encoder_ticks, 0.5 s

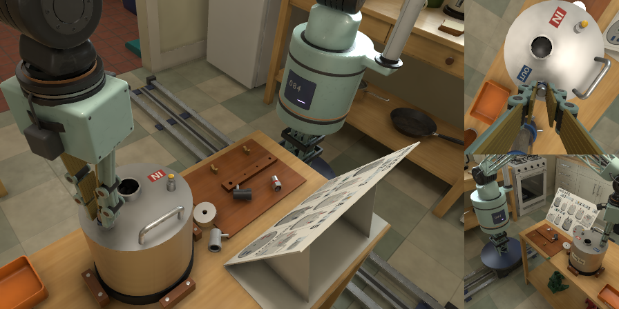R joints -13 52 64 0 64 169, 989 213 254, 0 0 -100, -40 92 0, 18. Torso joints 148. Camera 1094 581 720, -54 -49 -69, -73 68 9
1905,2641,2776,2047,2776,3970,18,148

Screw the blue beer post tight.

1905,2641,2777,2047,2775,3971,29,148
